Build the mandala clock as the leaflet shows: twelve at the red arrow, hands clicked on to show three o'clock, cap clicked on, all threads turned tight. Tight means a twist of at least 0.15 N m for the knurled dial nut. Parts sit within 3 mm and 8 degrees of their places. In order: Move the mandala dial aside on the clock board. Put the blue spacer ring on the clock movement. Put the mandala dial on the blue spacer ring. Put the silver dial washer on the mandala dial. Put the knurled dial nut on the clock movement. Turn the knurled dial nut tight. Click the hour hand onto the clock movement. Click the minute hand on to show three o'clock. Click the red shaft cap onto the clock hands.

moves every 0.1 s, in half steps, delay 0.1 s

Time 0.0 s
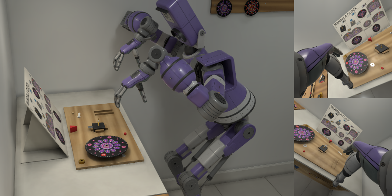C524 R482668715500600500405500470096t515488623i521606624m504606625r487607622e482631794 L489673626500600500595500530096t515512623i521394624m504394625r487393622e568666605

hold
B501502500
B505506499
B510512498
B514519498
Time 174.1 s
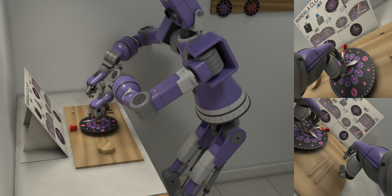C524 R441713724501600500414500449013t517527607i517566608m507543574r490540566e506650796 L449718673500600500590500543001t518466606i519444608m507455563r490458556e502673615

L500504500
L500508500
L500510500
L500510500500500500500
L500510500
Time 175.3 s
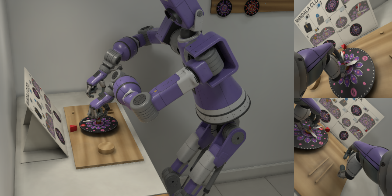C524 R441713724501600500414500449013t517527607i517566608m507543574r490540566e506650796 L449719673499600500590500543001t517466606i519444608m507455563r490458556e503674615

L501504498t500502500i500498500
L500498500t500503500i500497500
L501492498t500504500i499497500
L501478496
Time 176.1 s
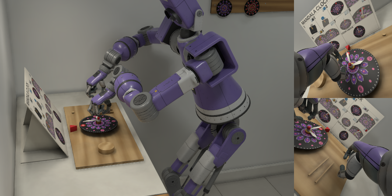C524 R441713724501600499414500449013t517527607i517566608m507543574r490540566e506650796 L453711669499600500590501543014t517474606i517434608m507457569r490459560e503672611

L567454415t499504500r500501505e537480414
L569466409e549484412
L568474411e559486414
L559484424
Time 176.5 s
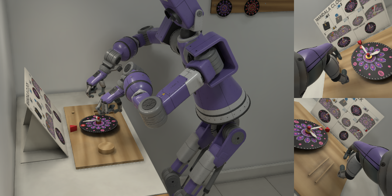C524 R441713724501600499414500449013t517527607i517566608m507543574r490540566e506650796 L466702651499600501590500543024t516480607i517426608m507457573r490460566e510669593

L543490446m499500501
L522498472
hold
hold
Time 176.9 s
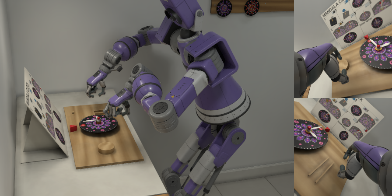C524 R441713724501600500414500449013t517527607i517566608m507543574r490540566e506650796 L474700642500600500590500543024t516480607i517426608m506457574r490460566e520667582

L500500500
hold
hold
hold
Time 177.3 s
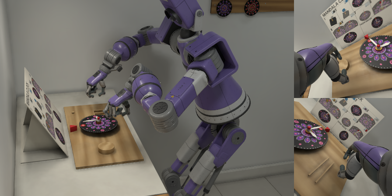C524 R441713724501600500414500449013t517527607i517566608m507543574r490540566e506650796 L474700642500600500590500543024t516480607i517426608m506457574r490460566e520667582

hold
hold
hold
hold
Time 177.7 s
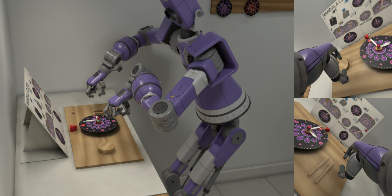C524 R441713724501600500414500449013t517527607i517566608m507543574r490540566e506650796 L474700642500600500590500543024t516480607i517426608m506457574r490460566e520667582

done
